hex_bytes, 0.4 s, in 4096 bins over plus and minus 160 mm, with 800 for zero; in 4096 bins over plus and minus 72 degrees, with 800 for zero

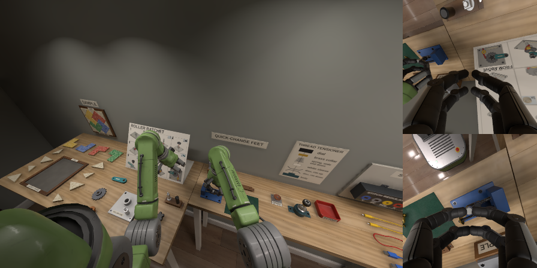R 76 654 403, 0 100 0, -74 0 68, 7, tips 18 -12 130, 18 11 130, -18 6 129, -18 -6 129. L -118 550 468, 33 90 29, -80 11 58, 4, tips 18 10 147, 18 -10 146, -18 -10 146, -18 10 146. Base. Camera 713, 0 59 81, 100 0 0

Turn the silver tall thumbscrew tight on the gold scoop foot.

7F77988017FC801B6EFFF800800800800800800800800800800800800800800800800800800F74800800800800800800800800800800800800800800800
